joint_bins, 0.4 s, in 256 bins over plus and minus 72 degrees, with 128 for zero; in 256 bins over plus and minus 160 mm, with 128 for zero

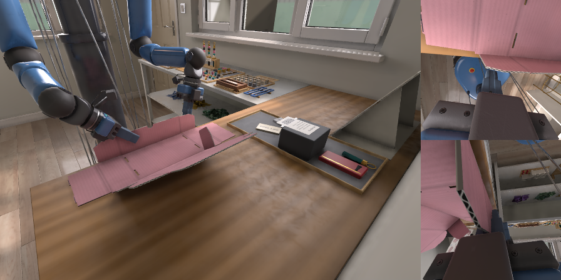R joints -6 -13 100 45 -81 89, 357 -31 810, 5 71 -70, -100 0 -7, 7. L joints 13 -19 113 19 -93 -11, 325 197 803, 8 -32 -94, -1 -95 32, 0. Torso joints 720. Base. Camera 963 -205 1158, -66 54 -53, 64 77 0

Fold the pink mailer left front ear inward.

128 128 128 128 128 128 0 125 138 121 128 126 132 1 128 128 128 128
